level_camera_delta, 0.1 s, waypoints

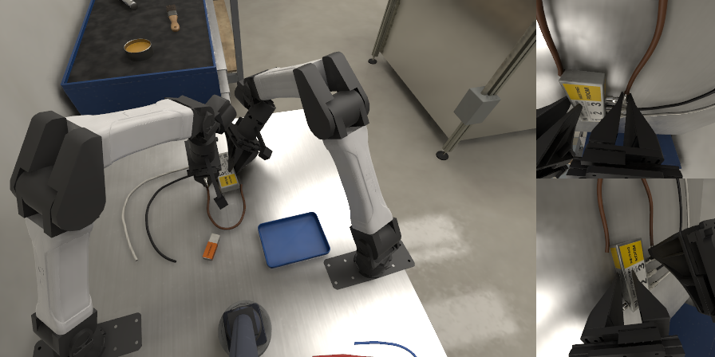R -92 611 471, -55 74 -38, -72 -65 -23, 20. L -162 612 426, -19 94 27, -95 -11 -28, 9. Camera 635, 0 81 58, 100 0 0

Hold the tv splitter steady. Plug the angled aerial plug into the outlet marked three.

R500500500500500500499 L500502500501500498491
